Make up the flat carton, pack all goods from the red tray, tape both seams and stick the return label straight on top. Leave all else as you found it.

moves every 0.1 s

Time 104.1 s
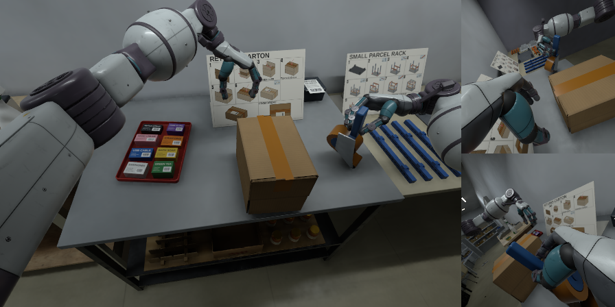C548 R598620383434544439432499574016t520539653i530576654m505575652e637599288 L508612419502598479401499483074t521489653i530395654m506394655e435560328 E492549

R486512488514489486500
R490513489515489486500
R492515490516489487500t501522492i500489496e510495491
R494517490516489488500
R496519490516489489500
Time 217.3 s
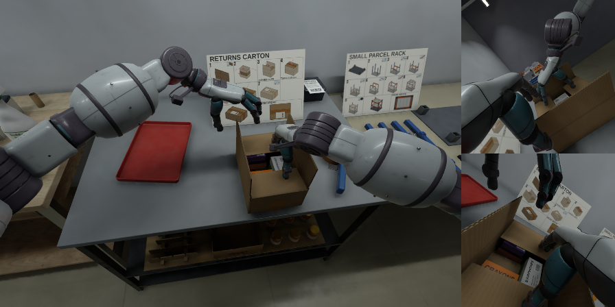C548 R542646375500600502493498600119t522485651i530629654m506631655e642596284 L506619389527596502404527493100t522502653i530382655m506382654e392584307 E492549

Rt503504501m499500499
Rt504504501
Rt503505501
Rt502505501
hold
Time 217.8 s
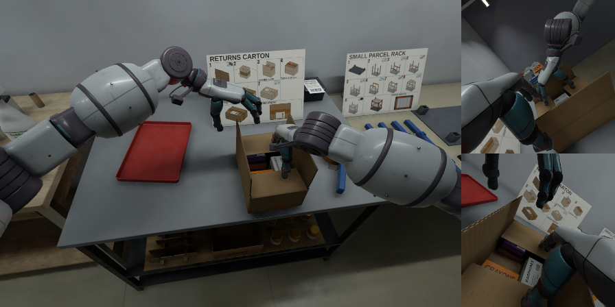C548 R542646375500600502493498600119t524489652i530629654m506631654e642596284 L506619389527596502404527493100t522502653i530382655m506382654e393584307 E492549

hold
Rt499502500
Rm499499501 L498500499
L484500488500499501500
Rt498501500m499498501 L467499475500497503500
L455499468500496504500e453493469
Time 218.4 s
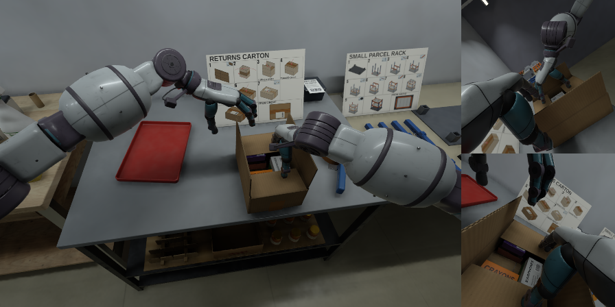C548 R542646375500600502493498600119t524490651i530629654m506630654e642596284 L500619384525597502404525492100t522502653i530382655m506382654e385584302 E492549

L456500468500496504500e456492469
Rt498502500 L468513476499497502500e469500473
Rt498502500 L483528486499499500500e485511480
Rm501498500 L500533496499500498500e500516491
L513529502
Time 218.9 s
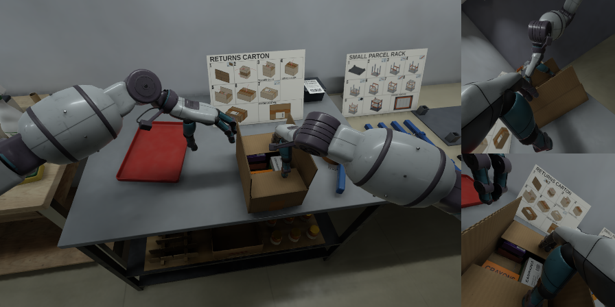C548 R542646375500600502493498600119t523490651i530629654m505631654e642596284 L487627374523597503404523487100t522502653i530382655m506382654e373586291 E492549

L526520504
L534512505500500501500
Rt498502501 L536514504500500503500
Rm501498501 L533521504500500505500m500498500
L525527503499500509500e523498519
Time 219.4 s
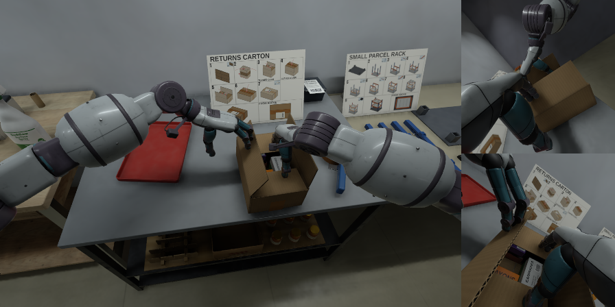C548 R542646376500600502494498600119t522491652i530629654m505631654e642596285 L501635376522598503403522487098t522502653i530385655m506382654e383591297 E492549

R500500500t498501500 L517528503498500512500i500496499e520493519
R500485500500498500500 L509522502499500511500
R500466499500497500500e505484507 L504514501
R499450499499497500500t499499500e506478511 L499507500500500504500
R499443499499497500500t501496501m500501500e504477512 Li500501500m499499501
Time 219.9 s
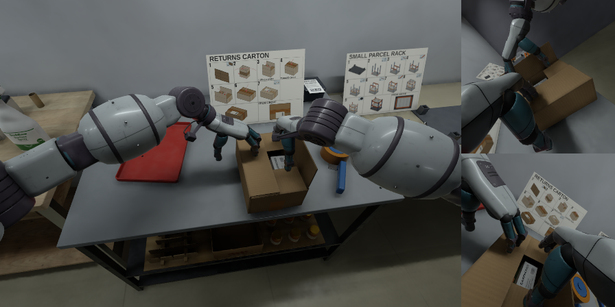C548 R542634375500600502491498600118t520491652i530629654m506629655e643591287 L506643377510599501401511487100t522502653i530381654m506382653e389589302 E492549

R504447500498497501500t501495500e506478508
R512454502498498502500e511477502 Lm499500501
R529471504498500505500 Lm499501501
R545486506498502507500 Lm499501502
R552500507498502510500 L500503500
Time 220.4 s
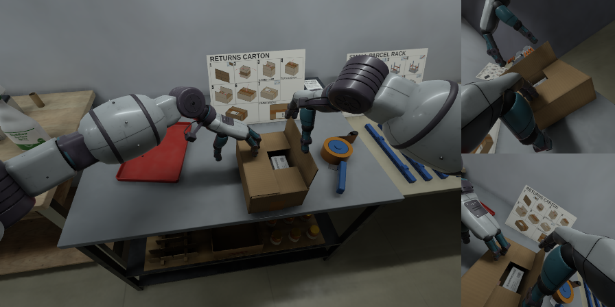C548 R552615376494600499489500599119t521486652i530629654m506630655e652579283 L506643376510599502401510487101t522502653i530382654m506381654e389589302 E492549

R548509507498502512500
R533523505498502514500
R516534503498502515500
R495533500498501512500
R481522499499500507500
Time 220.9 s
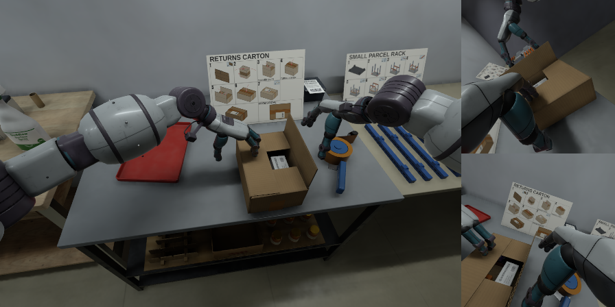C548 R564626378472596496492502600119t521486652i530629654m506630655e661573269 L506643377510599502401510487100t522502653i530382654m505382655e389589303 E492549

R469512497e489519511
R464510496501500499500e485522516
R463513495501500495500e481526519 Lm500500499
R464520495501500493500i501501500
R471526497501500491500t502500500
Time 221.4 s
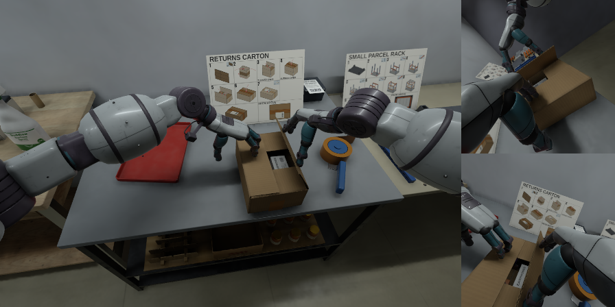C548 R548632376475597497492501600119t520486651i529630653m506630655e653584276 L506643377510600502401510487100t522502653i530382654m506382654e389589303 E492549

R478529498501500489500t503501500
R485528499502501488500 Lm500500501
R489527499502501488500t502502501
R494519499t501503501m499500499
R498511500500500496500t501503501 Lm500501501
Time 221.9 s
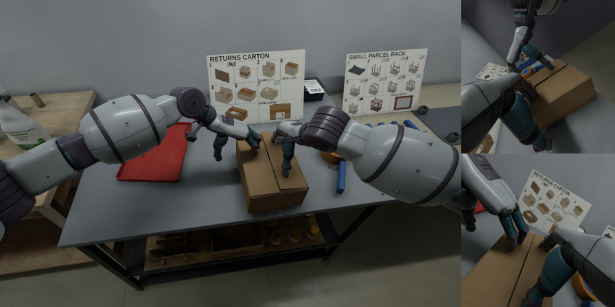C548 R541643375492600500493499600119t522486652i530629654m506630654e644595283 L506643377510600502401510487101t522502653i530382654m506381654e389589303 E492549

hold
Rt500502501m500500501
hold
Rt499502501
hold
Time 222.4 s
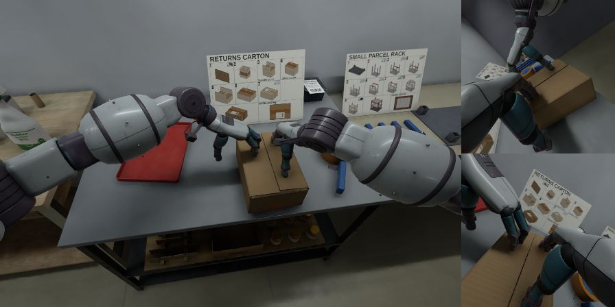C548 R541643375493600501492499600119t523486652i530629654m506630654e644595283 L506643377510599502401510487100t522502653i530382654m506381654e389589303 E492549

R504496501498500501500t499504501i500496501m500496500 L499496498t500496500i500505500m500504500
R511481502498500504500t499506501i500492501m500492500 L498483492t500492500i500509500m500507500
R516466502498499506500t499509501i500491500m500489500e519474493 L497471487t500490500i500507500m501511500
R518459501499499507500t499512501i500494499m500489500e521470492 L496466485t500495500i500506500m501505500
R520462501499498507500t500511501m500490500 L499465485500499501500t500495500i500505500m500505500
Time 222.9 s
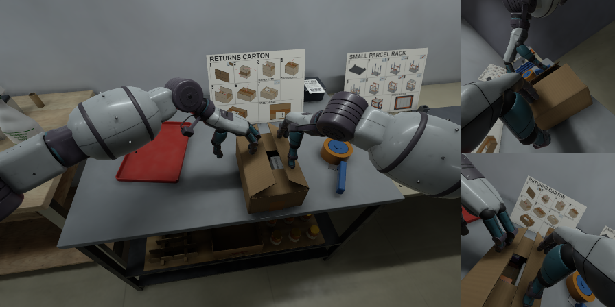C548 R546631375486599499492500600101t522496654i530616656m506619654e650587280 L505633372509600502401509487082t522493653i530391654m506390654e385584302 E492549

R523472501499494505500i500496499m500490500 L502468485499497501500t500499500i500503500m500501500
R529486502500487502500t499503498i500493499m500490500 L511473486499495501500t500494500i500504500m500503500e496485504
R538506501501478499500t499506499i500491499m500489500 L521480487499492501500t500498500i500501500m500502500e503487508
R545519500502473497500t500509500i500490500m500489500 L528489487499490502500t500496500i500503500
R547524500503472496500t500510500i500490500m500489500 L530495487499489502500t500501500i500499500m500501500
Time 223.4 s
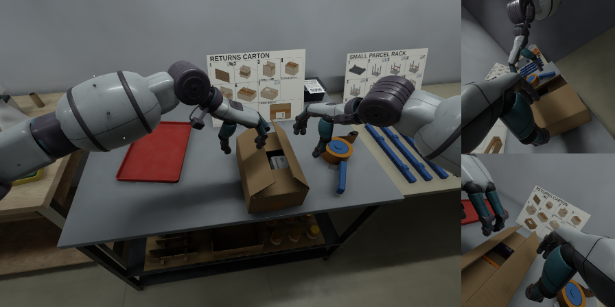C548 R562627375485599495465499594076t521508653i530605654m506602654e661572270 L512621365506600502403507476074t522489653i530396654m506393654e385578304 E492549

R546523500504472496500t500511500i500489500m500495500 L529499487499489502500m500501500
R544524500504472496500t500510500i500495500m500496500 L528500487499489501500
R543523500503472496500t500503500i500495500 L527500488499489501500
R544524499503472496500t500503500 L528500487499490502500
R545524499503472496500t500499500i500500501 L529501487500490502500
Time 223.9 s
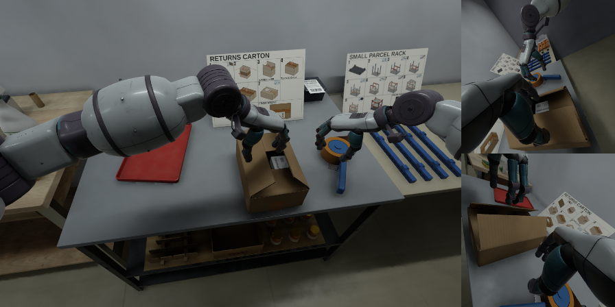C548 R585638375494600497424497565055t521519653i530594654m506594654e665566264 L526620358503600500409503458075t522490653i530395654m506394654e394579310 E492549

R547525499503471495500t501512498i500494499m500496499 L530500486500489502500e524502512
R543523499503473495500t500501500i500499500m500499500 L527501488500489502500e524502511
R526514500502483497500t500503500i500498500m500499500 L517500493
R509506500500493498500t499497501i500503501m500502501
R500501499t500499500 L499500499500500500500
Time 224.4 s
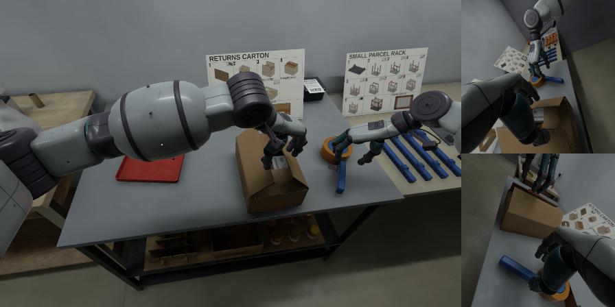C548 R601647375499600501406498534049t521523653i530593655m506593654e663569265 L536621354500600500416500446075t522490653i530395654m506394654e402580314 E492549

Rt500499500i500501500
hold
hold
hold
R501501500
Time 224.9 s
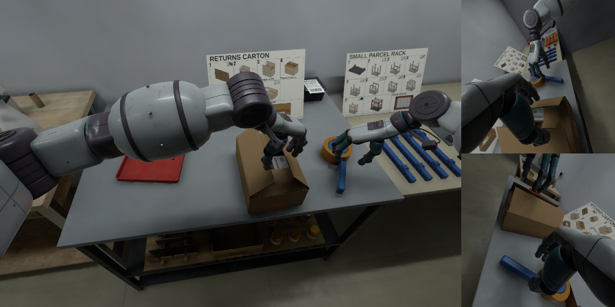C548 R601647375500600500406500534051t521522653i530593655m506594655e663569265 L536621353500600500416500446075t522490653i530395654m506394654e402580314 E492549

R501501500 L500501500
hold
R501500500 L501501499
hold
hold
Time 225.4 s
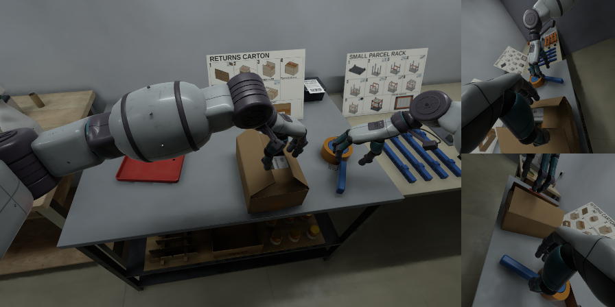C548 R602647375500600500406500534051t521522653i530593655m506594655e663569265 L536621353500600500416500446075t522490653i530395654m506394654e403580314 E492549

R500515500
R499529500
R499534499
R500526501
R500519501
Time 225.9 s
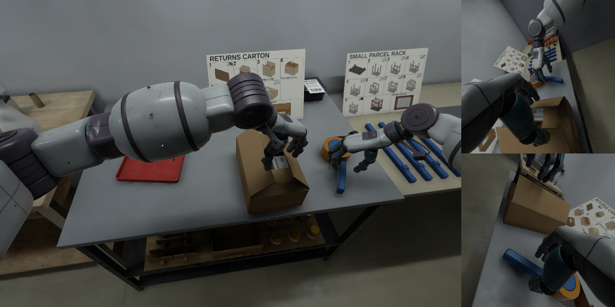C548 R602658375500600500406500534051t521522653i530593655m506594655e661574266 L536621353500600500416500446075t522490653i530395654m506394654e403580314 E492549

R499517499 L500500500
R500515500
R500515500
hold
R500503500
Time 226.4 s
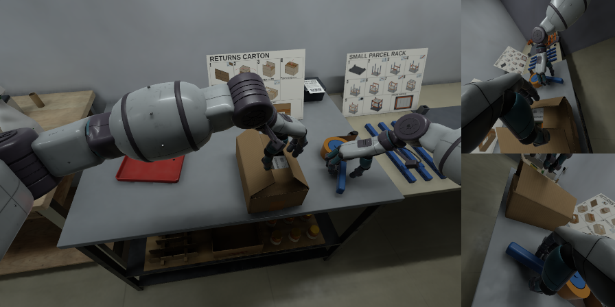C548 R602666374500600500406500534051t521522653i530593655m506594655e660578267 L536621353500600500416500446075t522490653i530395654m506394654e403580314 E492549

hold
hold
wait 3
R499500500
hold
hold
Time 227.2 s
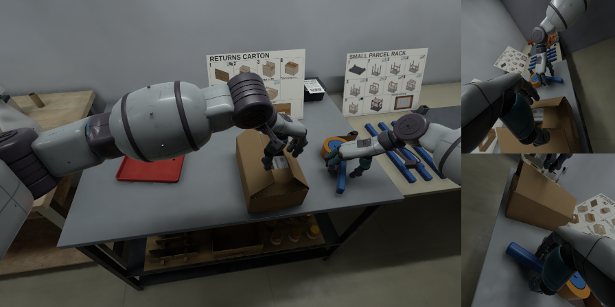C548 R601666375500600500406500534051t521522653i530593655m506594655e660578267 L536621353500600500416500446075t522490653i530395654m506394654e403580314 E492549

hold
Rt500502500i500498500m500498500
Rt500505500i500494500m500494500
Rt500509500i500491500m500491500
Rt500510500i500490500m500490500
Rt500510500i500489500m500490500
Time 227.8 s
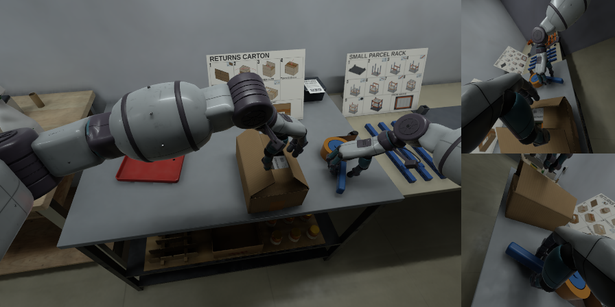C548 R601666375500600500406500534031t521532653i530583655m506583655e660578267 L536621353500600500416500446075t522490653i530395654m506394654e403580314 E492549

Rt500510500i500489500m500489500
Rt500509500i500494500m500494500
Rt500503500i500501499m500495499
Rt501508497i500492497m500496498
Rt502518493i499484495m500493496
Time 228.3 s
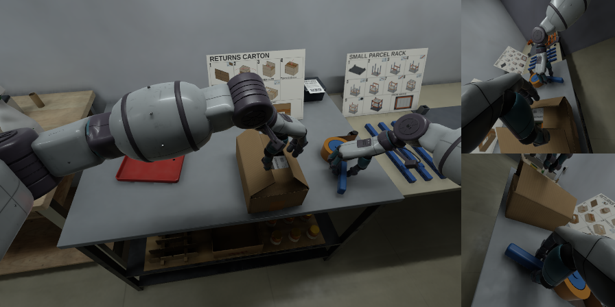C548 R601666375500600500406500534018t522538653i530576654m506576655e660578267 L536621353500600500416500446075t522490653i530395654m506394654e403580314 E492549

Rt503527490i499479493m500490495
Ri499482493
Rt503528490i500482493
hold
R500499500
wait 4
R500498500
hold
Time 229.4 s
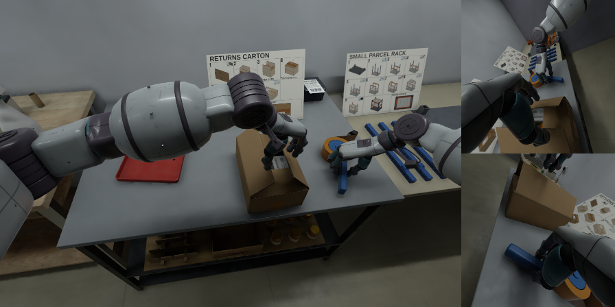C548 R602666374500600500406500534016t521538653i530574654m505575654e660578267 L536621353500600500416500446075t522490653i530395654m506394654e403580314 E492549

hold
hold
R500485497492500503500
R501470496485501506500e497494512
R499461499482504507500
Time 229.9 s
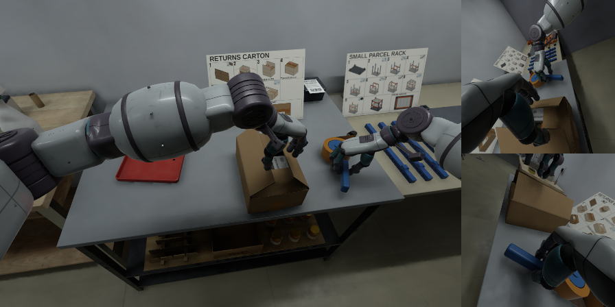C548 R601660373496599490406500535016t521539652i530575654m505576654e659577269 L536621353500600500416500446075t522490653i530395654m506394654e403580314 E492549

R496464501482506507500
R493467503482508508500
R493469505483509509500
R494471507483509509500
R496473507484509509500
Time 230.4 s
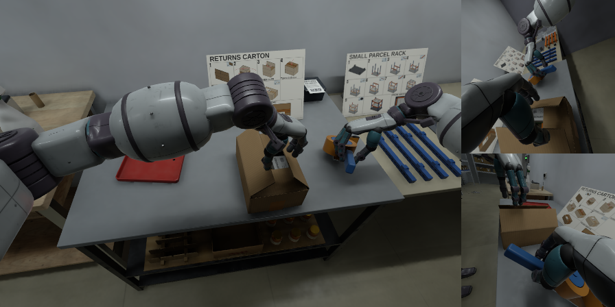C548 R598643374479590462412499547016t521539652i530575654m505576655e655578277 L536621353500600500416500446075t522490653i530395654m506394654e403580314 E492549

R497474508484510509500
R499476507485510510500
R501477507485510511500
R503479507485510511500e495501509
R506481509486509511500
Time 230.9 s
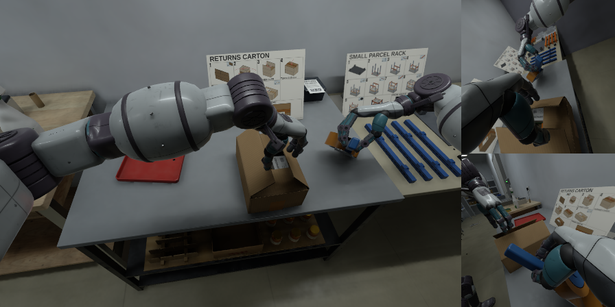C548 R597630377457571445421500562016t521539652i530575654m505576655e652580282 L536621353500600500416500446075t522490653i530395654m506394654e403580314 E492549

R508484509487509512500
R509486509487510513500
R512488509487510513500m501489495
R514490509487509513500
R515491510488509514500
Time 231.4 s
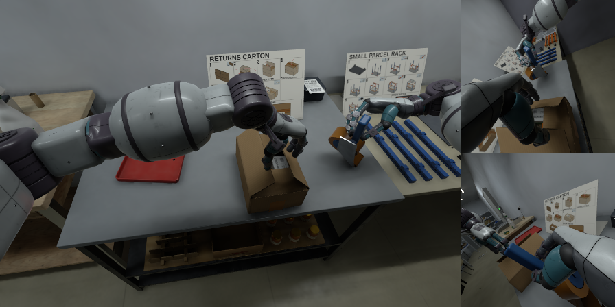C548 R601622382434545440433500574016t521539652i530575654m506576654e648583286 L536621353500600500416500446075t522490653i530395654m506394654e403580314 E492549

R518487509488508514500
R520483508488507515500
R521476506488505515500
R521474504489503515500
R514481502493502510500
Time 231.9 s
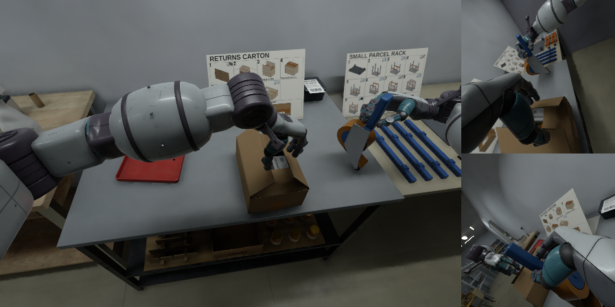C548 R611611385419513442442500581016t521539652i530575654m506576654e644586289 L536621353500600500416500446075t522490653i530395654m506394654e403580314 E492549

hold
hold
hold
hold
R489488520499501500500
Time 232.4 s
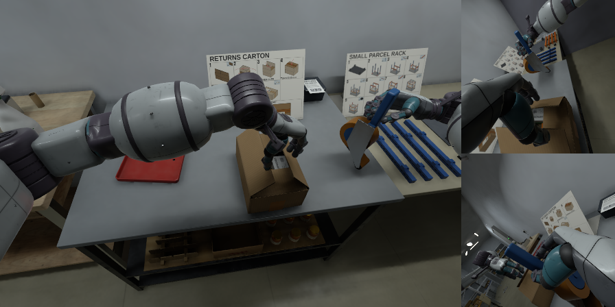C548 R612609386419509443442501582016t521539652i530575654m506576654e644586290 L536621353500600500416500446075t522490653i530395654m506394654e403580314 E492549

R479477540498503499500
R472470552497504499500
R471472552497504499500 L498501501
R469473551496504499500 L499501500
R467475549496505498500
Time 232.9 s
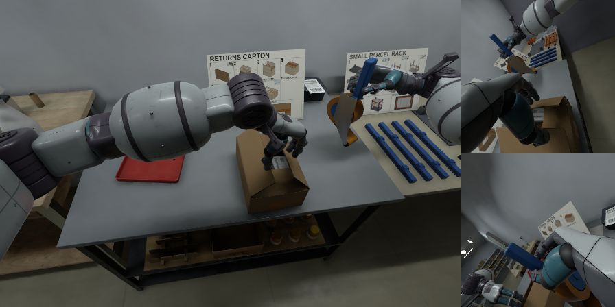C548 R599597409416506447447506585016t522539653i530575654m506575654e629581309 L536621353500600500416500446075t522490653i530395654m506394654e403580314 E492549

R464480546495506498500e471481532 L500500499
R461484545495507498500e473483527
R457488543494508498500
R454492541493508497500 L500501500
R451496539492509497500
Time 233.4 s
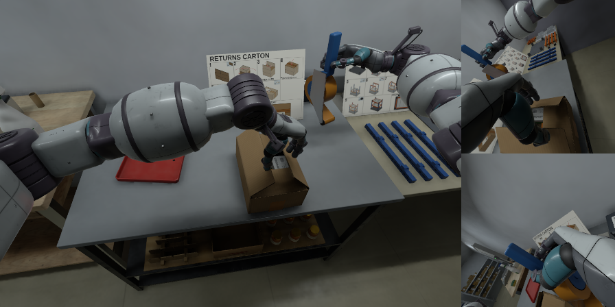C548 R579590432411504456457517589016t522539653i530575654m506575654e614574323 L536621353500600500416500446075t522490653i530395654m506394654e403581314 E492549

R448497539492510497500 L500501500
R447499538492510497500
R447499537492510497500
R447500537491510497500 L499500500
R448501535491510497500e475494513
